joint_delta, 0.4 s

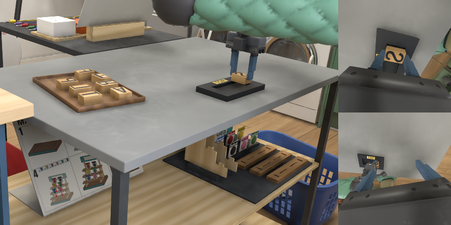R joints 126 63 -107 114 -70 98 -130, 657 -353 314, 0 0 -100, 0 -100 0, 110. L joints 92 11 -96 111 -90 84 -12, 573 -186 46, 0 0 -100, -93 36 0, 50. Torso joints 545. Base. Camera 331 1151 404, 31 -88 -35, -93 -35 8

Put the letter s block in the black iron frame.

L492496493498490494503490 B500500500
